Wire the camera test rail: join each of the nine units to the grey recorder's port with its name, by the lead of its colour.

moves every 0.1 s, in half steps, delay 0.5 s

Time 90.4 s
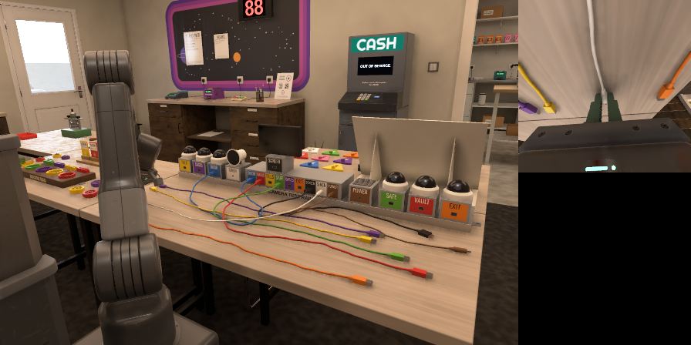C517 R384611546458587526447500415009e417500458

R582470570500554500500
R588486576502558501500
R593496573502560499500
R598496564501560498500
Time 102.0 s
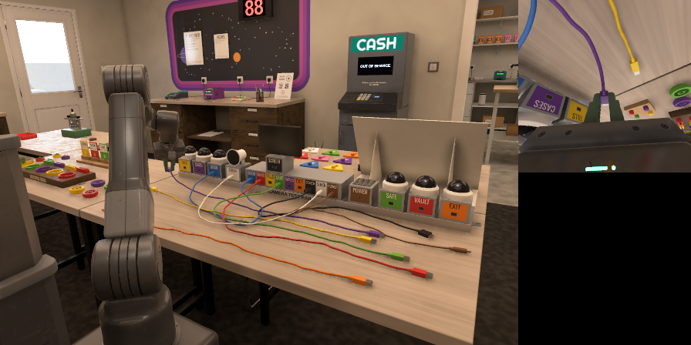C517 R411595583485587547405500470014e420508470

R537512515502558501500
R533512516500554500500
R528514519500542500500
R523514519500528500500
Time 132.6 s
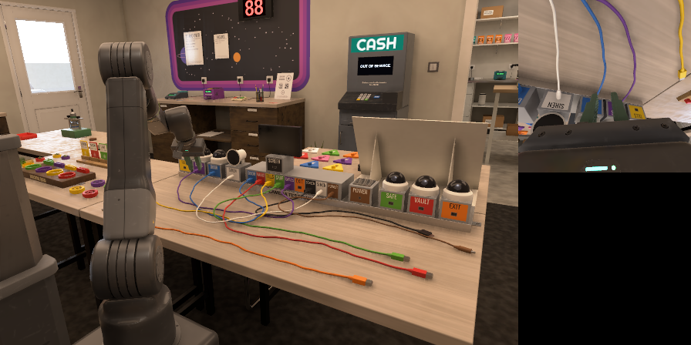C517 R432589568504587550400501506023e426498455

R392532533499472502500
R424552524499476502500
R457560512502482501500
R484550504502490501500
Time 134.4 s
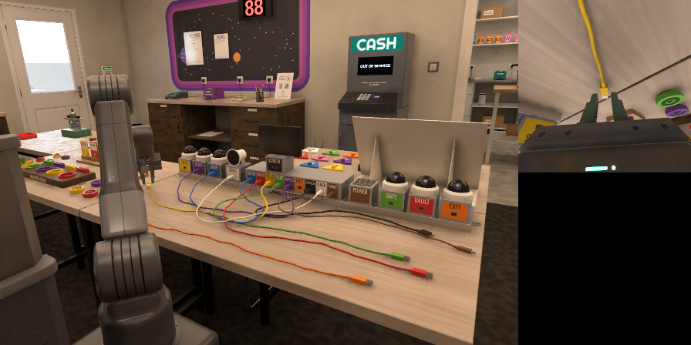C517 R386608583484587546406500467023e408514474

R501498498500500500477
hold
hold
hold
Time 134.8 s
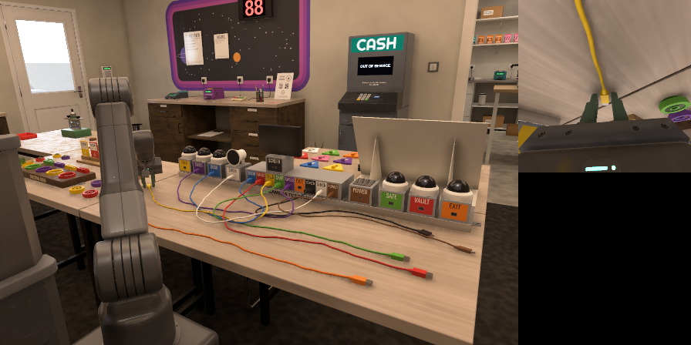C517 R386611583484587546406500467023e408515475

hold
hold
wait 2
R501492498
R501482498
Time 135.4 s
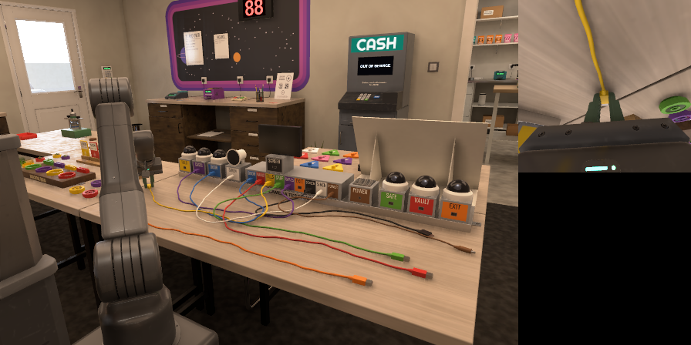C517 R386611583484587546406500467014e408516475

R502468499
R504456499500504500500
R512444503500516500500
R520442510500530500500
R534450518502542501500
R545462526502552501500
R553476532502556499500
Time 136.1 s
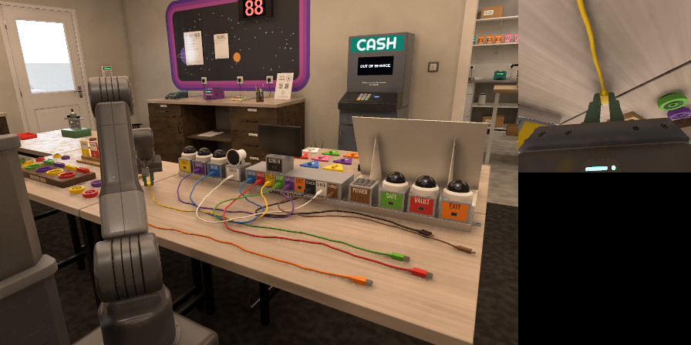C517 R387607583484587546406500467014e409514474

R556490535501556498500
R556504537500556500500
R551510538502554501500
R545516538502548499500
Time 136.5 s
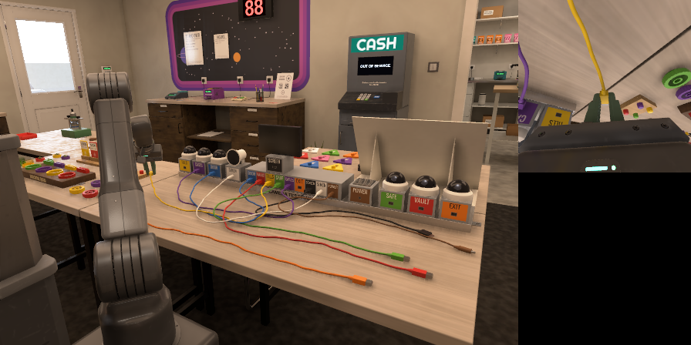C517 R392596587495587549400500491014e409513473

R539518537501540498500
R532520532501524498500
R524518526502510501500
R514510517502504501500
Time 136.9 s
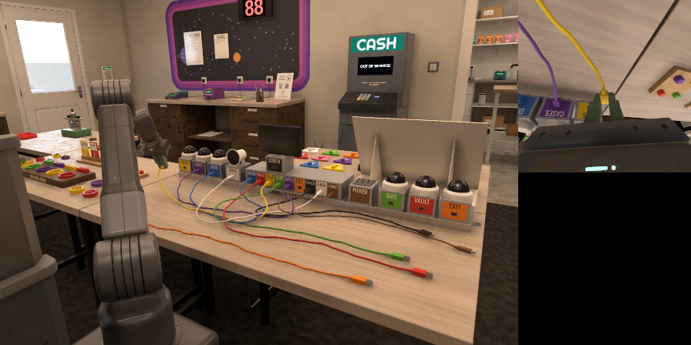C517 R404595595516587546405500532014e408521481

R508504509
R503502503
hold
hold
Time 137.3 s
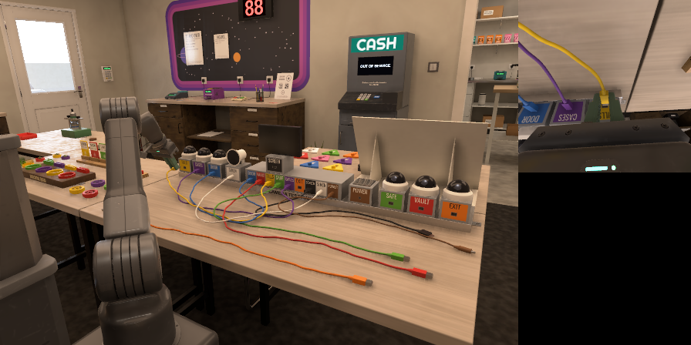C517 R412600602528587542416501554014e408531489

R502496501
R505496504
R507498506
R507498506
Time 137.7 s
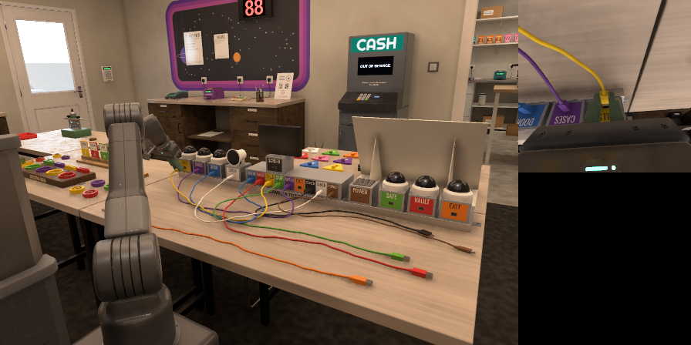C517 R413601605528587542416501555014e408533490

R506498508
R506498508
R508498509
R507498510
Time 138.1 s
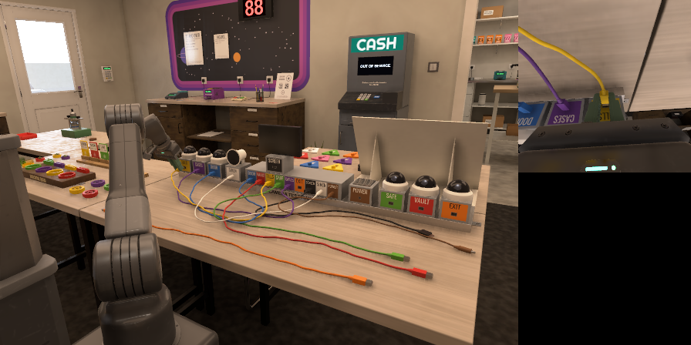C517 R414601606528587542416501555014e408534491

R507498510
R509498513
R509498513502498501500
R509498513
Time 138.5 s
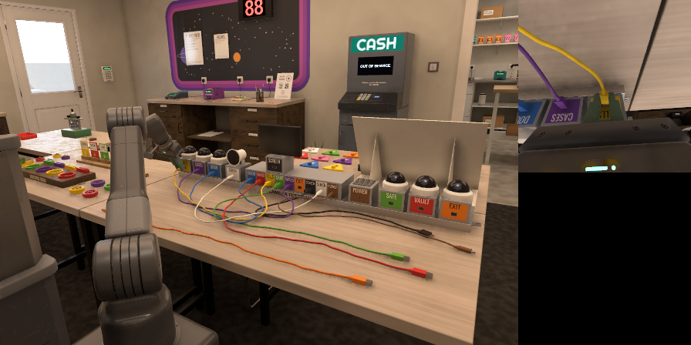C517 R415601608528587541416501555014e409536493

hold
hold
R504498507
R501498502
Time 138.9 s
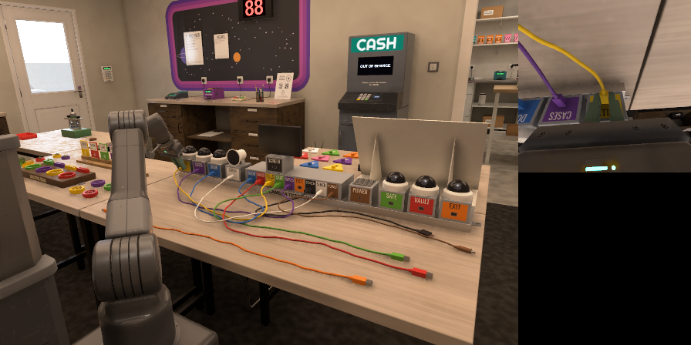C517 R416601609527587540416501555014e409538494

R501498498
R499498498
hold
R501498498
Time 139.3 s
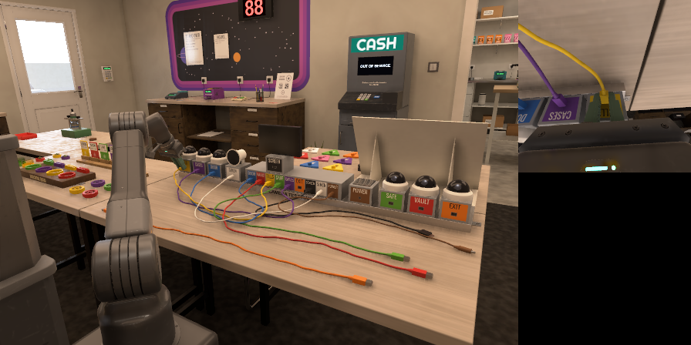C517 R416601609527587540416501555014e409539495

hold
hold
R501498498500500500510
R501498498500500500509
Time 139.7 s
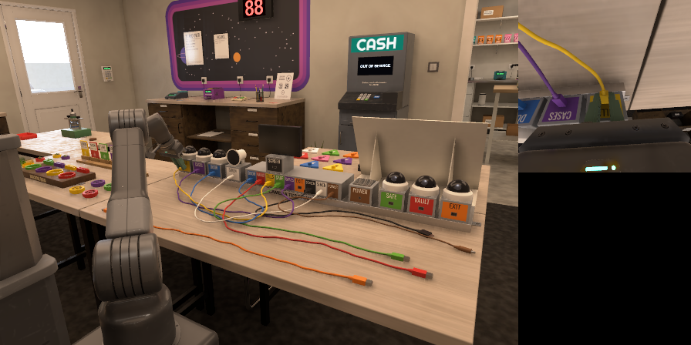C517 R416601609527587541416500554014e409537494

hold
hold
hold
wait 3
R497488491
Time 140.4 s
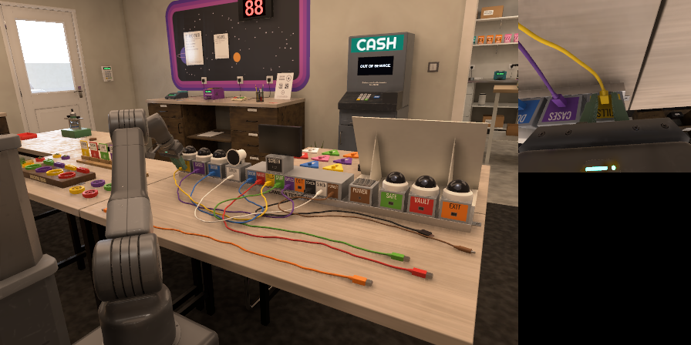C517 R416601609527587541416500554023e409537494

R492476483
R483458466502496501500
R472446448500490500500
R459448426500476500500
R451462411500462500500
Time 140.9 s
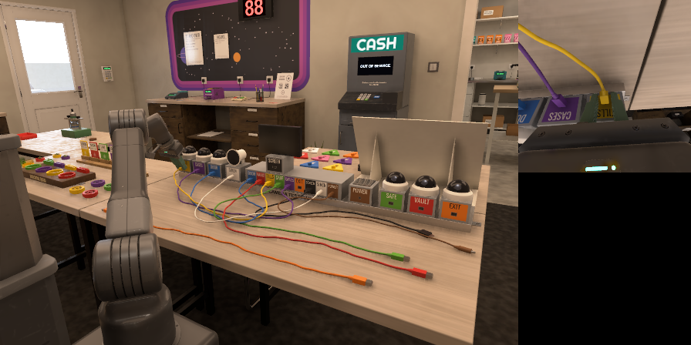C517 R416601609527587541416501554023e409537493

R448478399500450500500
R447492397500444500500
R446500394500444500500
R446500392499444502500
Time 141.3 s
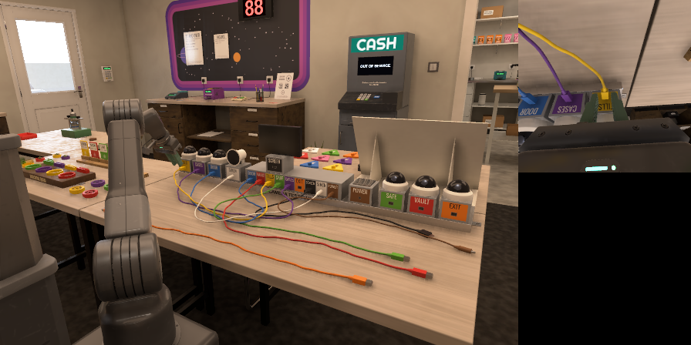C517 R411592601525587543413500550023e408523483

R446500392498442501500
R446500392498442499500
R444500392500442500500
R447500391499444502500
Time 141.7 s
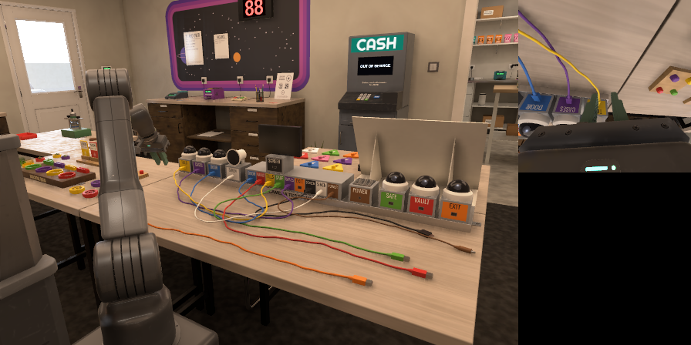C517 R399589580508586550401500514023e411505463

R447500391498444501500
R447504391498442499500
R449522397498442499500
R456540408498444501500
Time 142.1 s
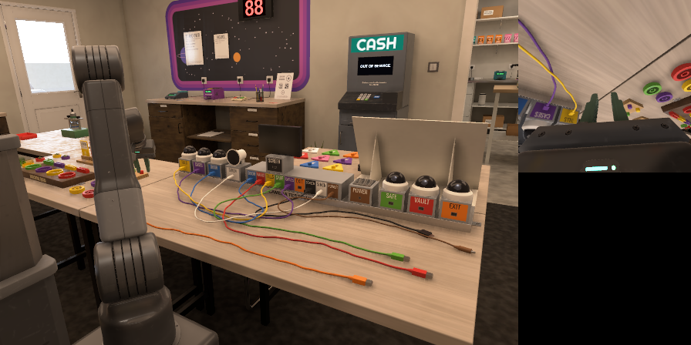C517 R387589557486586549404501472023e414495446

R469554437498454501500
R484556464498466501500
R494548484498480499500
R500530494
